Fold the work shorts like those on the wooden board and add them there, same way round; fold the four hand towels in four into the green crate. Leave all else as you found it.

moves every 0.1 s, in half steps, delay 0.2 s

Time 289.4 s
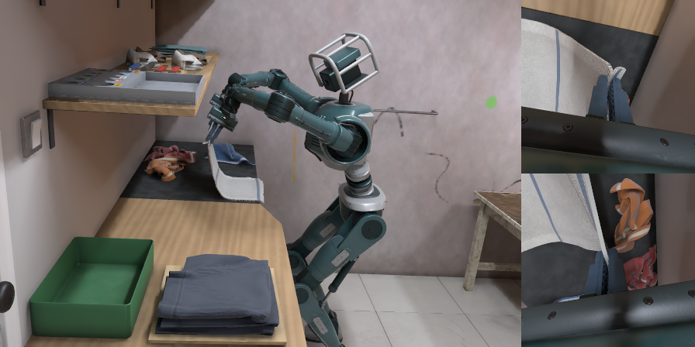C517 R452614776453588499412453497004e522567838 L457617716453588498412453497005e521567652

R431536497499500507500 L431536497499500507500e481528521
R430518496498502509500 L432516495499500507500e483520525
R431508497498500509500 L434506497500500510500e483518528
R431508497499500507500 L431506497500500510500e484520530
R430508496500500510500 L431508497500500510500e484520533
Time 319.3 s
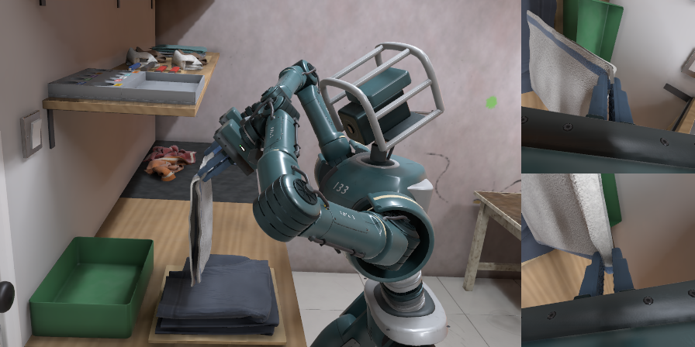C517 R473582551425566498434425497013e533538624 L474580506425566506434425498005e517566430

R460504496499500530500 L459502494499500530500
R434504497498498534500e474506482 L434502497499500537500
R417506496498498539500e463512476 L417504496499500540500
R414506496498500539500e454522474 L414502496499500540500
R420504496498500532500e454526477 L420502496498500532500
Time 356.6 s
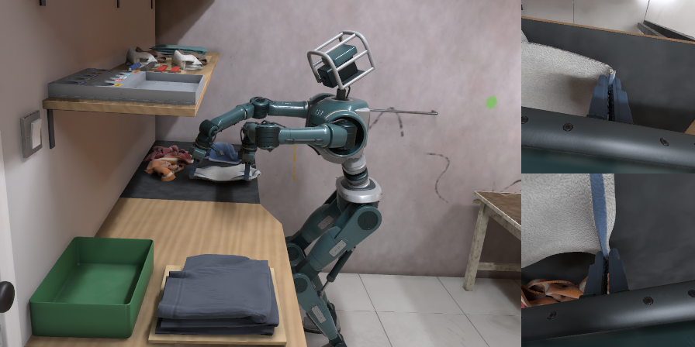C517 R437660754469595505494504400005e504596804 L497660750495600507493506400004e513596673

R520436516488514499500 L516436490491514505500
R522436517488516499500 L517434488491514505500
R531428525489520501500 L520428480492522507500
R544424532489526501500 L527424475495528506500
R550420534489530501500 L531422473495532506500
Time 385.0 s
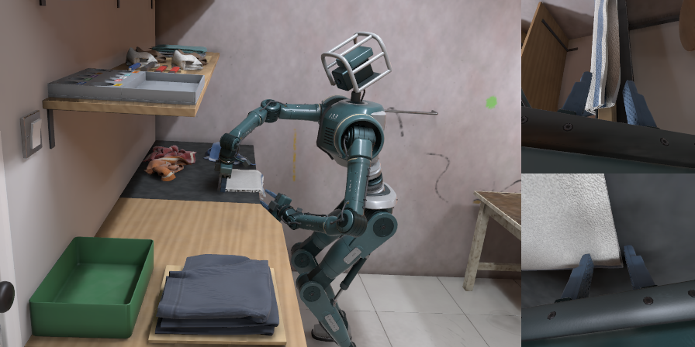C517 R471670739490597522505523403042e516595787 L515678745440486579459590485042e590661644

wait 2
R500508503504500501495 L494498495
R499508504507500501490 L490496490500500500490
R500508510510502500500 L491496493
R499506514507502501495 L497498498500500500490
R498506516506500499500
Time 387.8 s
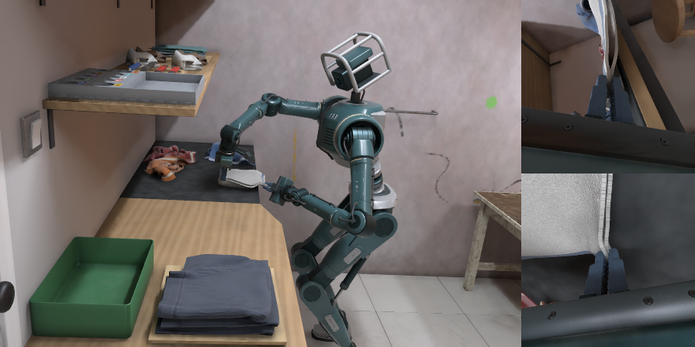C517 R471661743490596526503527404005e516588789 L516666744440513579464584459006e598661644

R497478500497504500500 L500470497471500495500
R499478502497504500500 L500470497469500494500
R498476503496506502500 L498472493469500494500
R498474503493506502500 L498472493469500494500
R498474503492508501500 L496472492469500494500
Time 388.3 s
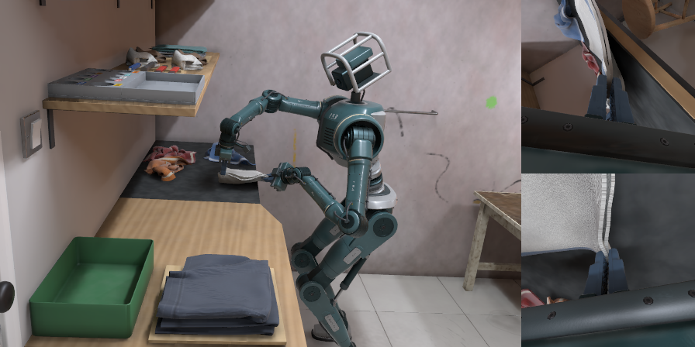C517 R471655743490597524499524403005e516585791 L516657743441537572468571437006e591663647

R498472503492508501500 L496470492468500495500
R498474503490508503500 L497468490467500494500
R498474503490508503500 L497470490468500493500
R496474505490508503500 L497470490469500494500
R498474503492508501500 L496470489469500494500
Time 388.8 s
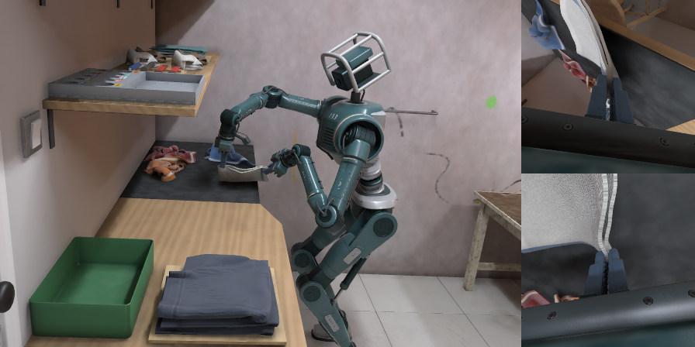C517 R470647744490598517492516402005e517581796 L515649741443559557471551419006e570662654

R498472503492508501500 L496470489469500494500
R498472503492510501500 L495472491469500494500e419450528
R499472504490510500500 L495474491471500495500e422436518
R499474504490508500490 L496472489472500496500e429428510
R498474506492508501500 L496472489474500495500e433412501
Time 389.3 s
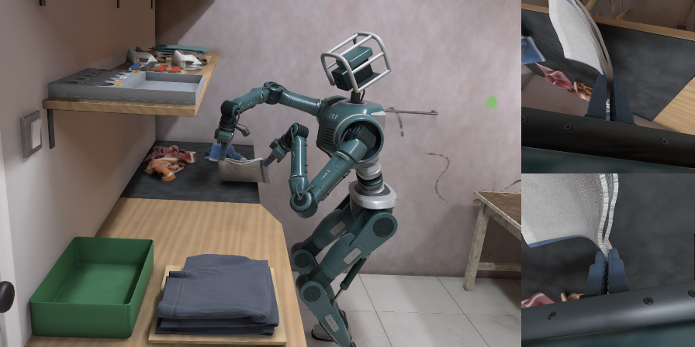C517 R470640745489599509484508402004e517577802 L514641738447576538472527408006e547652664

R499472504492510501500 L496472489472500493500e436390491
R498472503490510500500 L494470488471500495500e443380488
R498476503491510498500 L496472489474498495500e455390495
R498486503 L498484493485498496500e477436497
R499494502497502500500 L500494497
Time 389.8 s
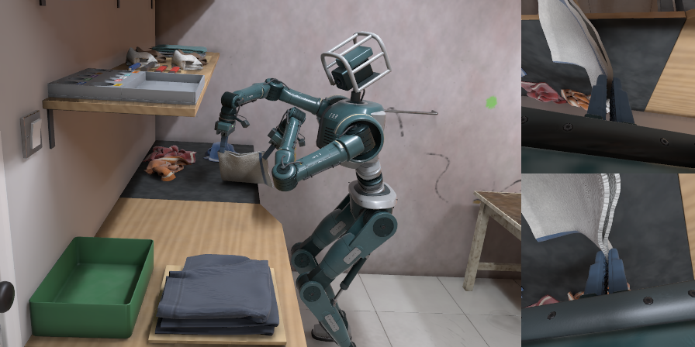C517 R469632746489599502476499403004e518574807 L513633735450585517473503404006e529626663

hold
hold
hold
hold
hold
hold
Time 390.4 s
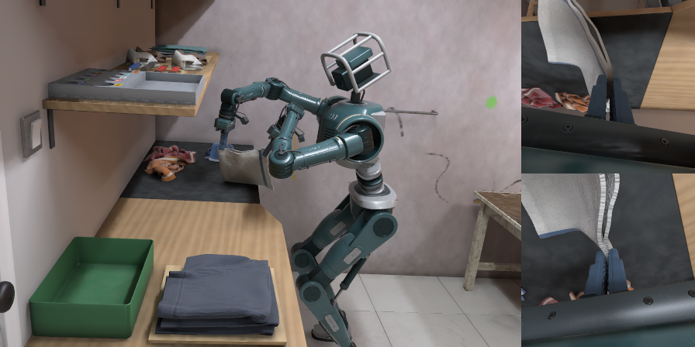C517 R469630747490599499474497404004e518574808 L513631735451587511474497404006e527617663

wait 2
R510482510498514503500 L499480489496514502500e502472478
R517462521497528508500 L496460479493528505500e506446454
R519452525494534511500 L498452476492534507500e512440443
R519454525494534508500 L498454476492534507500e517444442
R517454526494534508500 L496454476492532507500e521446448
R517454526494534508500 L496454476492532507500e524450453
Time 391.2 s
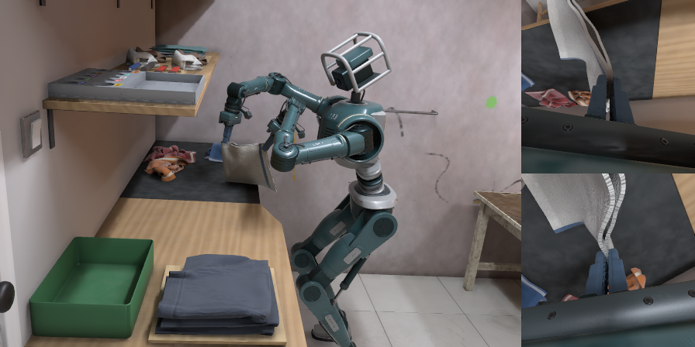C517 R472623751483599499455491411004e521569814 L512623730451586516455491411006e528609655

R521458522493532509500 L496456479493530509500e522466462
R523460516490528513500 L494460482490528513500e518476471
R525460514490526515500 L491462485489528514500
R525460517490528515500 L490460484490526515500
R525460517489528514500 L490460484490526515500
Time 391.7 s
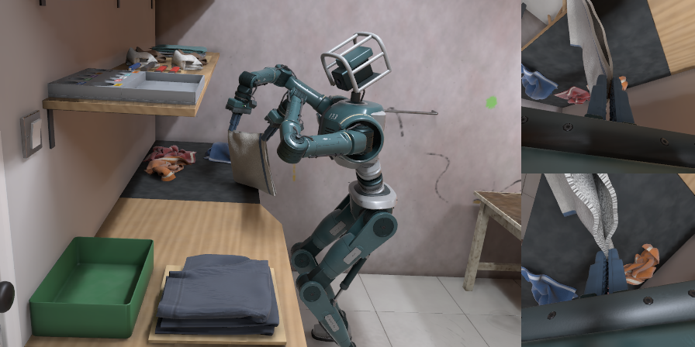C517 R478611756473596497433479428004e527561823 L511611725449583524433479428006e534597644

R526460515489528514500e532470527 L491460485490528515500
R525460517490528515500e533468523 L493460487490528515500
R526460515490526515500e532472520 L491460485489526517500
R527458511488526516500 L489460489486524517500
R528456509483526515500 L486460492485524516500
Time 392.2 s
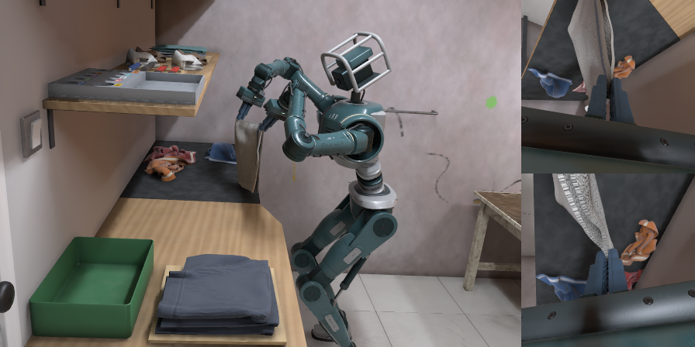C517 R485600761458591498422463450004e536553831 L509600721444577530422463450006e538594638

R529456508482524516500 L487460495482524516500
R529456508484524518500 L487460495482524516500
R531454506484524518500 L487458495484524518500
R531454506482524516500 L485460493484522518500
R531454509482524516500 L484460495484522518500
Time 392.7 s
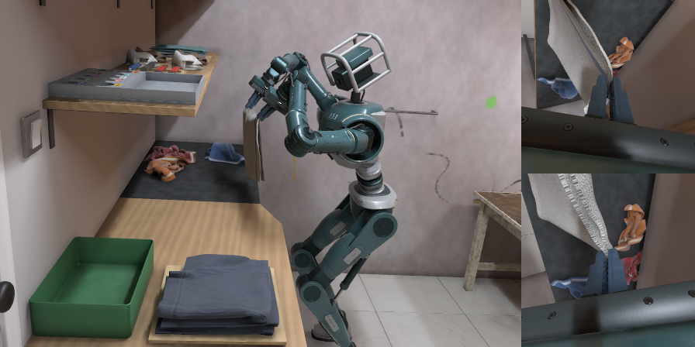C517 R493588763443582496421444476004e544547837 L505589719440573533420445476006e539590637

R528458509485522516500e537478508 L487462497485522516500
R516474505491514511500 L492476497491514511500
R507492501 L498492499496504505500
hold
hold
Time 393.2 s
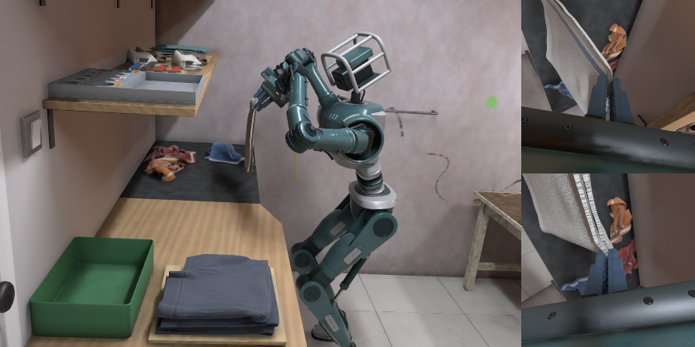C517 R500578765433574497426433497004e553542840 L502580717436569535426433496006e540586637

hold
hold
hold
hold
hold
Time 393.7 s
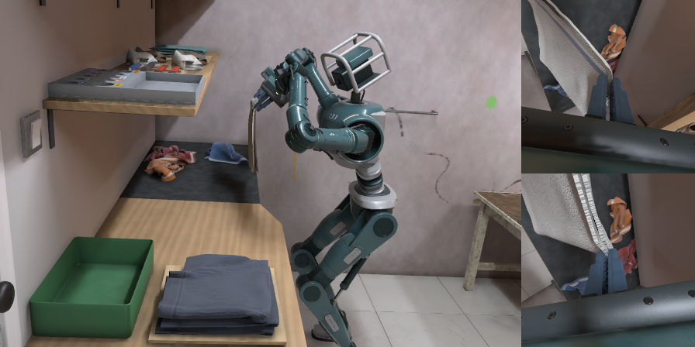C517 R500578765433574497426433497004e553542840 L502580718436569534426433496006e540586637

hold
hold
hold
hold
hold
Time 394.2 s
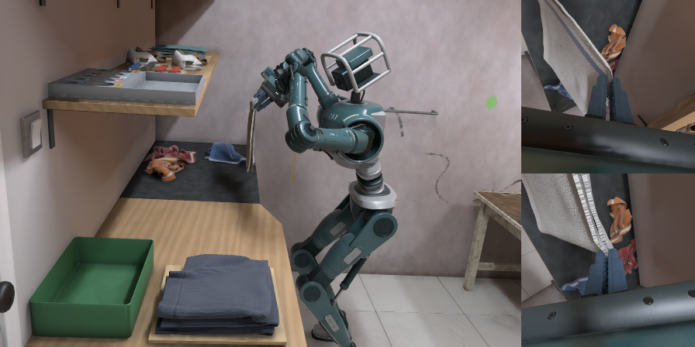C517 R500578765433574497426433497004e553542840 L502580718436569534426433496006e540586637

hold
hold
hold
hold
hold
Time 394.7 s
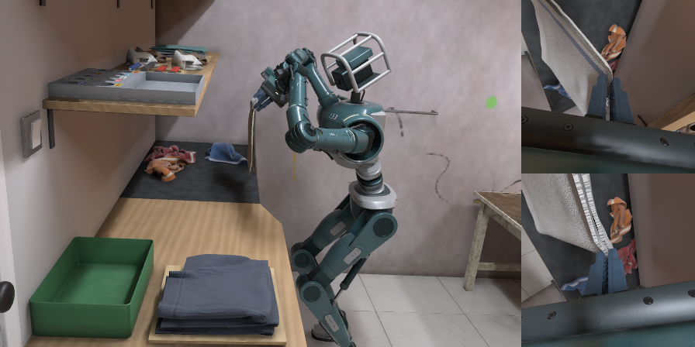C517 R500578765433574497426433497004e553542840 L502580718436569534426433496006e540586637

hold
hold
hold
B500501500
B500503500
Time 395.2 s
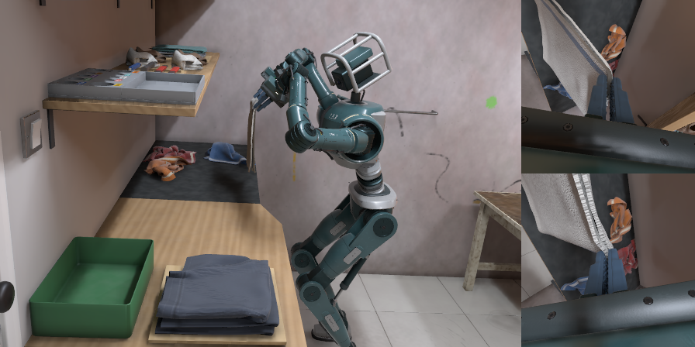C517 R500578765433574497426433497004e553542840 L502580718436569534426433496006e540586637

B501505500
B501507500
B502509500
B502510500
B502512500
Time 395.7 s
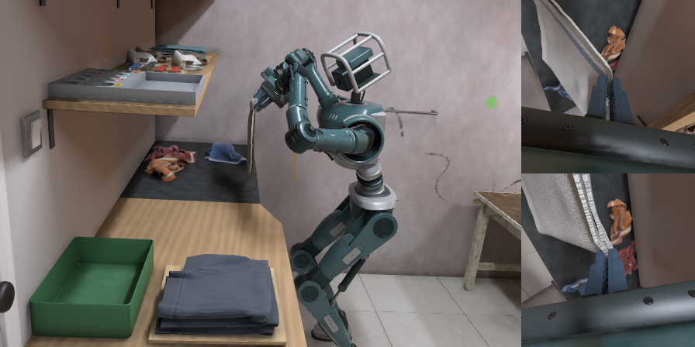C517 R500578762433574497426433497004e553542838 L502580715436569534426433496006e539586635

B502514500
B502515500
B502516500
B503518500
B503520500
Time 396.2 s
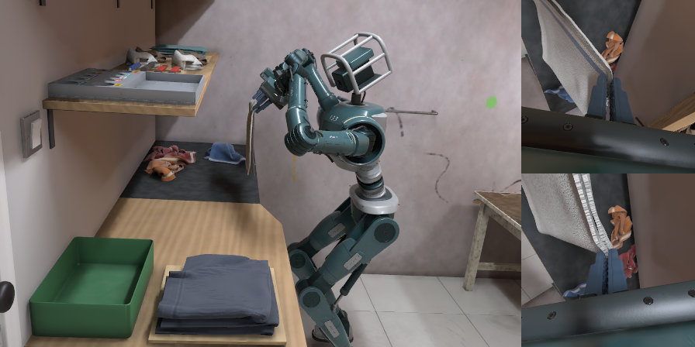C517 R499578755433574497426433496004e552542831 L501580708436569534426433496006e539586628

R498500499 B503522501
B504523501
B504524500
B504525500
B504527500
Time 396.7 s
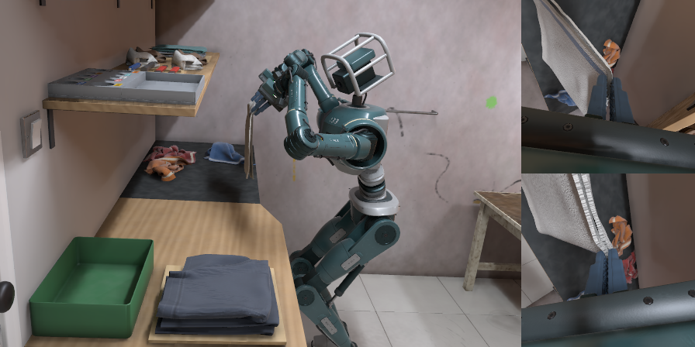C517 R498578743433574497426433496004e551542819 L500580696436569534426433496006e538586617

B505529500
B505530500
B505530501
B505531501
B505533500
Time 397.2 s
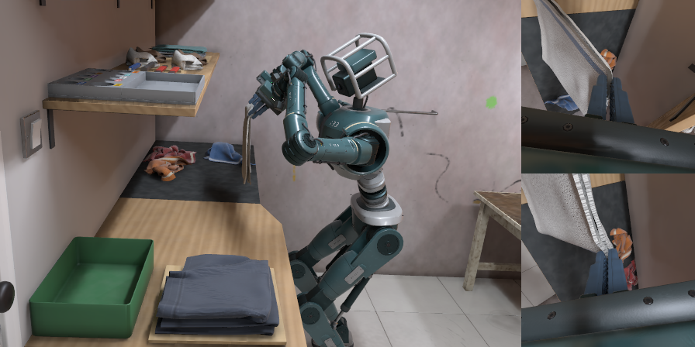C517 R496578728433574497426433496004e549542804 L498580680436569534426433496006e536586602

B505534500
B505535500
B506536500
B506536500
B506537501
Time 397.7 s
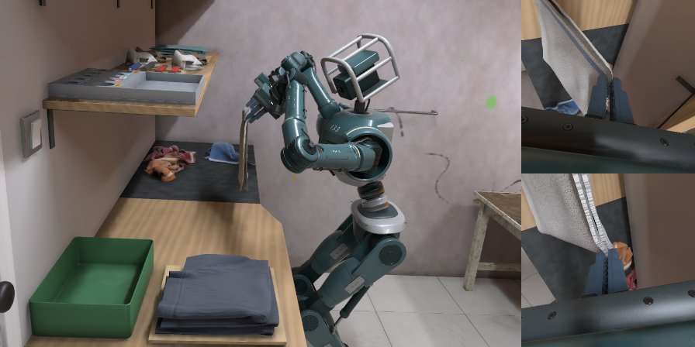C517 R494578709433574497426433496004e547542786 L496580662436569534426433496006e534586584

B506538501
B506539500
B506539500
B506539500
B506540500
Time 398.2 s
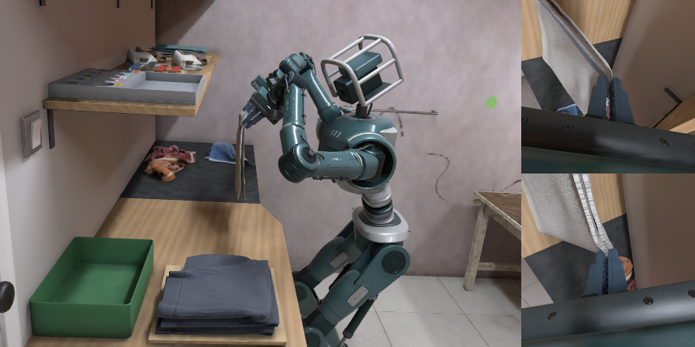C517 R491578688433574497426433496004e544542765 L494580641436569534426433496006e532586563

B506540500
B507541501
B507541501
B506541500
B506540500
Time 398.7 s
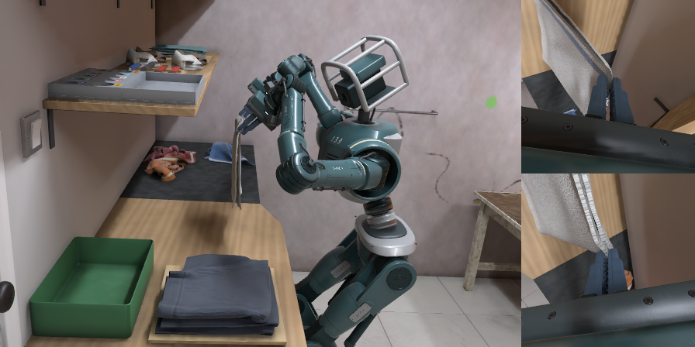C517 R489578665433574497426433496004e542542743 L491580618436569534426433496006e530586541

B506540500
B507541501
B507541501
B506540500
L500500500 B506540500
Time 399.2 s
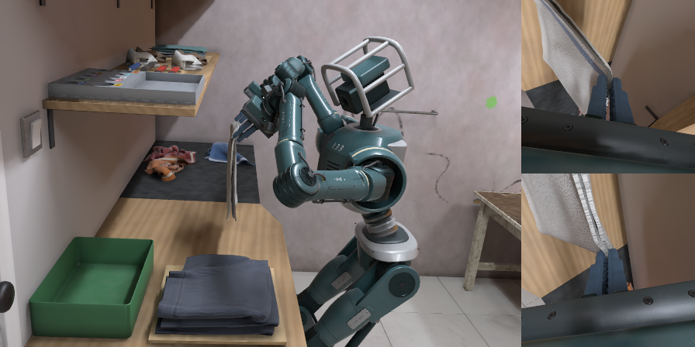C517 R487578643433574497426433496004e539542720 L489580596436569534426433496006e527586518

B506539500
B506539501
B506538501
B506538500
B506537500
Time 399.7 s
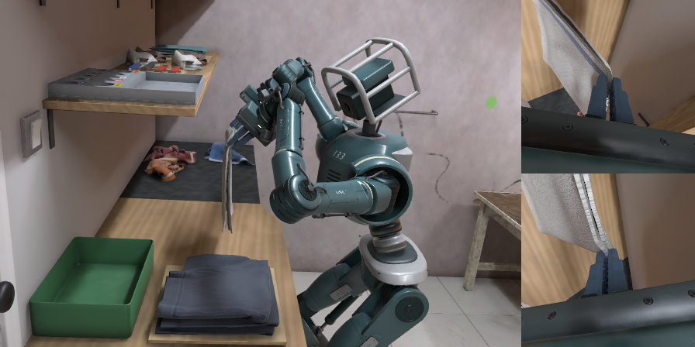C517 R484578621433574496426433496004e537542698 L487580573436569534426433496006e525586496

B506536500
B506535500
B505534500
B505534501
B505533501
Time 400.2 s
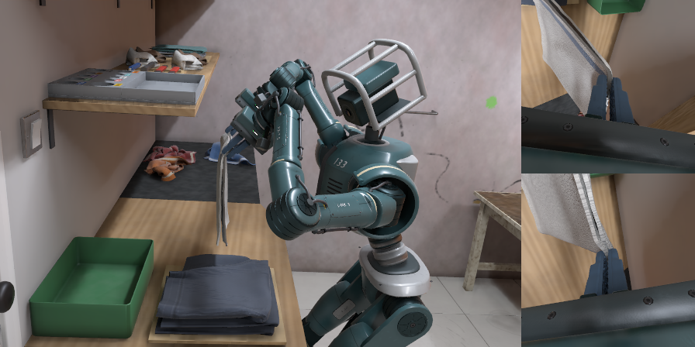C517 R482578601433574497426433496004e535542678 L485580553436569534426433496006e523586475

B505531500
B505530500
B505529500
B504528500
B504527500
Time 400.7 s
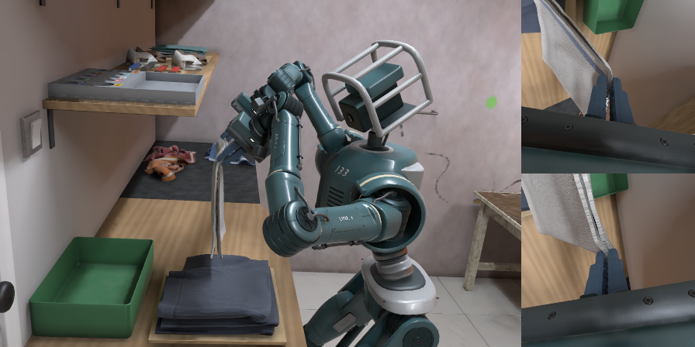C517 R480578583433574496426433496004e533542660 L483580536436569534426433495006e522586458

B504525500
B504524500
B504522501
B503521501
B503519500
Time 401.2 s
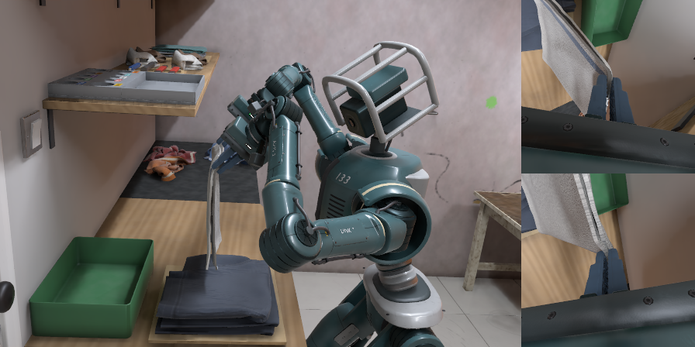C517 R479578569433574496426433496004e531542645 L482580522436569534426433495006e520586443

B503518500
B503516500
B502515500
B502513500
B502511500
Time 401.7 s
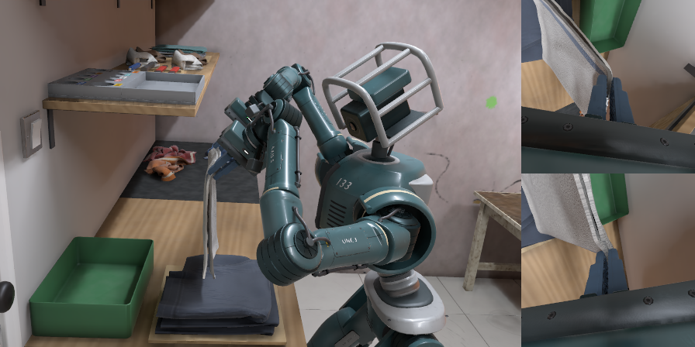C517 R478578559433574496426433496004e530542635 L481580511436569534426433495006e519586433

B501510500
B501508500
B501506500
B501504500
B500503500
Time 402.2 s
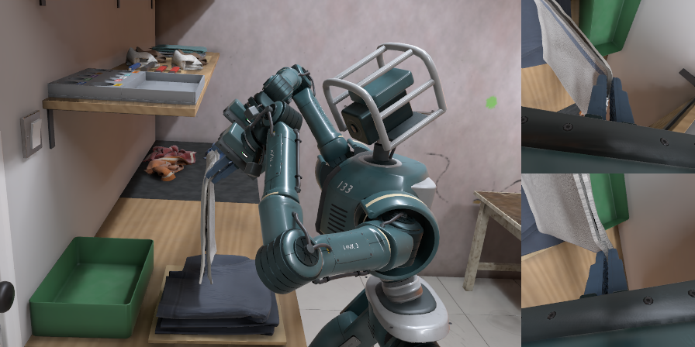C517 R478578553433574496426433496004e530542629 L480580506436569534426433495006e519586426

hold
hold
hold
hold
hold
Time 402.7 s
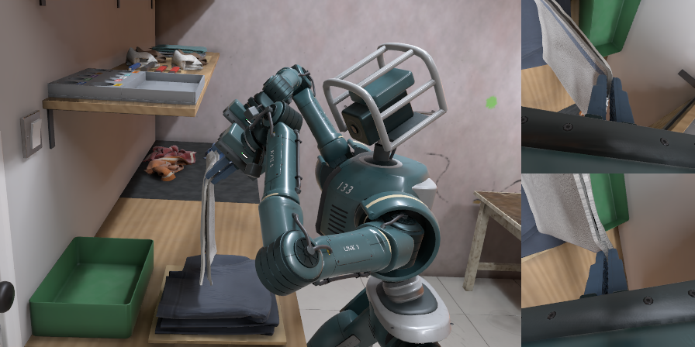C517 R478578552433574496426433496004e530542628 L480580505436569534426433495006e519586425

hold
R488502499499500512500 L487502500499500512500
R476504499497500523500 L476506499499502524500
R473504499499502527500 L471508498499502527500
R473502499499502527500 L471506498499502527500
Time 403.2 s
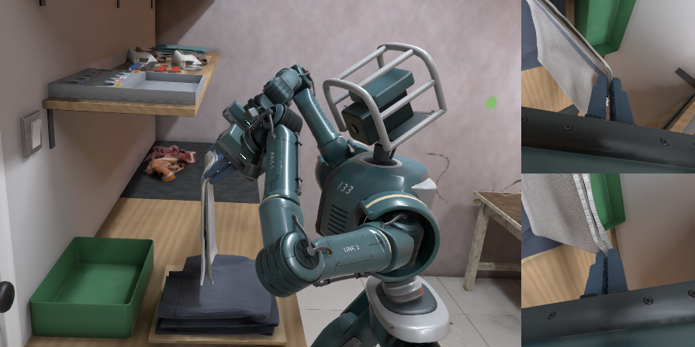C517 R476579552429570496430429496004e530542628 L478581505432565533430429496006e519587425

R473502499498500529500 L471506498498502529500
R470504499498500529500 L468508498498502529500
R461502498499500527500 L458504498498500529500
R450502496499500527500e484504488 L448502498499500527500
R444502497496500528500e481506488 L444502497499500527500
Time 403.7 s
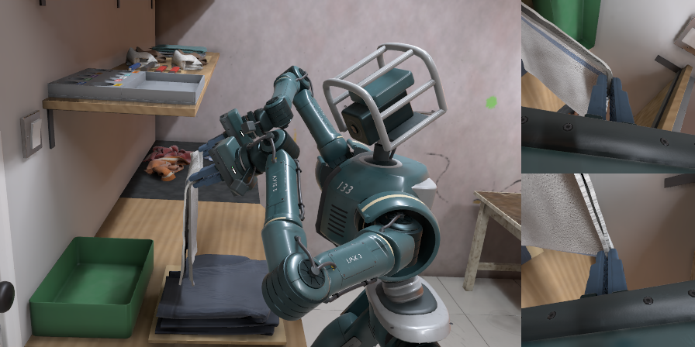C517 R467579552413549496451413498003e528543628 L470583505418545534451413498006e522594421

R444502497498500529500 L442502496499500527500
R444502497499500527500 L444502497498500529500
R444500497499500527500 L444502497497500526500
R440500496500500520500 L441500497498500519500
R434500497499500512500e477516487 L436500498500500513500
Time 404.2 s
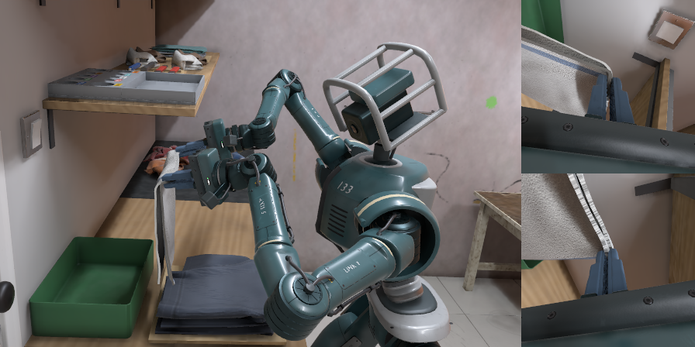C517 R452580551403526496474403499003e522546624 L454583504409524533475403499006e523602420

R433500498498500509500e480514487 L432500495501500508500
R436500498499500507500 L434502497501500506500
R444502497 L444504497
R452504496 L454506497500500500500
R457504497500498500500 L457506497
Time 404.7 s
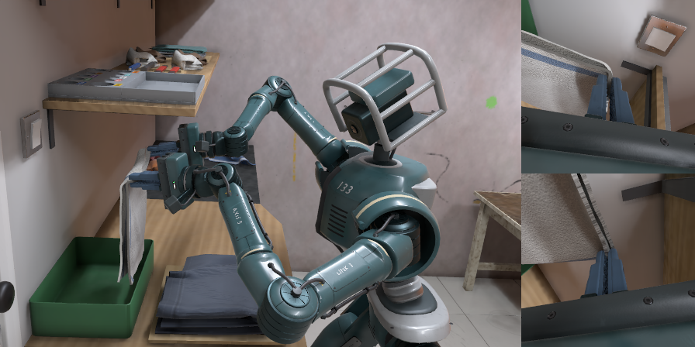C517 R434580550401516496484401499003e515550620 L436583503407515533484401499006e520606424

R463508499500498497500 L461510498500500497500
R480522500501500493500 L478524498501500493500
R498534499500500487500 L499534502501500488500
R506540499501500486500e498500496 L507542501501500486500
R506540502501500486500 L507544501501500486500
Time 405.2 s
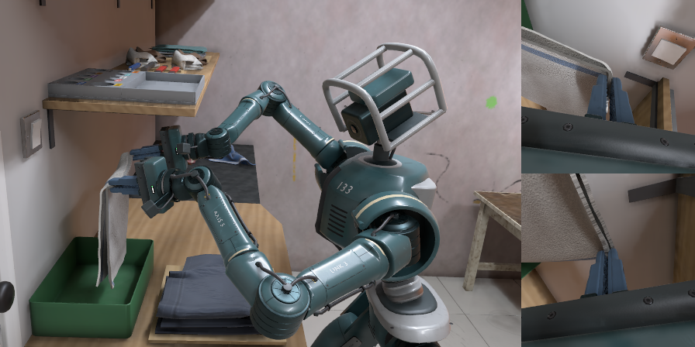C517 R425584550402520496480402499003e511554618 L427588503408519534480402499006e517607427

R507540501501500486500 L506544499501500486500
R507542501500500484500 L507544501500500484500
R507542501500500484500 L507544501500500484500
R504542501502500484500 L503544500502500484500
R484542500502500484500 L482544496501500486500
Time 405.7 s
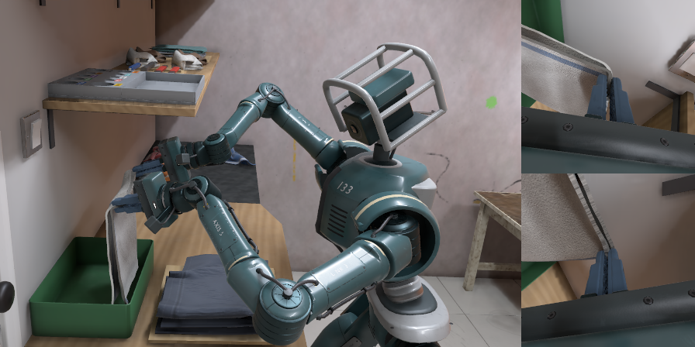C517 R427595550406534495466406499003e510555617 L429600503411531534466406499006e518609426

R461542498501500486500 L461544498501500486500
R451546497501500486500 L453544499501500486500
R448544498500500487500e478520473 L451544497500500487500
R442544496499500492500 L445542495499500492500
R435548495501500496500 L438544495
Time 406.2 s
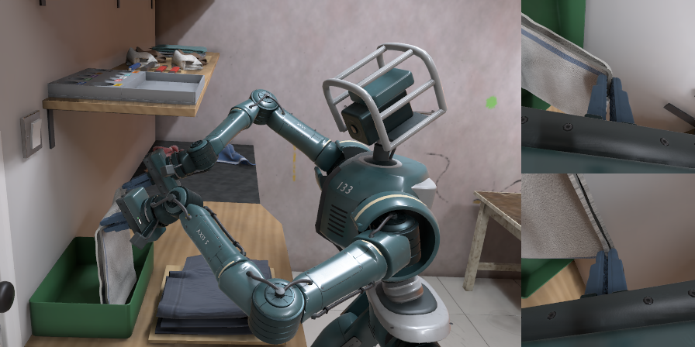C517 R419607550411546496454411498003e505560614 L421612502416543534454411498006e516611429

R431552497500500497500 L436548498500500497500
R431548497500500497500 L437546496
R438542498 L442542496
R447538496 L447540496500498500500
R451538497 L451536497
